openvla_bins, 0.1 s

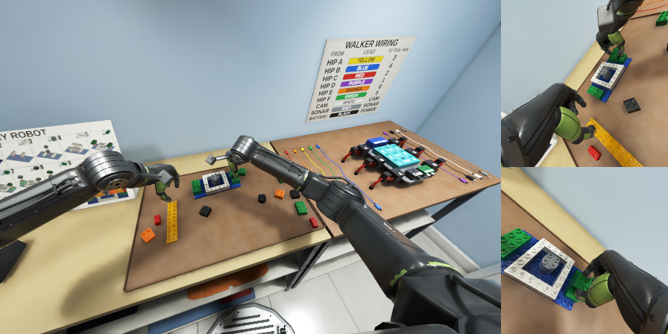R -71 21 703, 0 71 70, -37 -65 66, 15, tips 15 25 124, 15 65 125, 7 45 62, -10 43 56, -22 42 51. L -255 80 545, 1 73 69, -13 68 -72, 26, tips 15 -18 124, 15 -75 125, 6 -43 74, -10 -40 66, -21 -39 60. Base. Camera 547, 0 -73 -68

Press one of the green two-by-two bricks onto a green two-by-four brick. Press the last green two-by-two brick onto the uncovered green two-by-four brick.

128 127 127 128 128 128 0 128 126 129 127 130 129 128 128 128 128 128 128 128 128 128 129 128 128 128 128 128 70 128 128 128 128 128 128 128 128 128 128 128 128 128 128 128 128 128 128
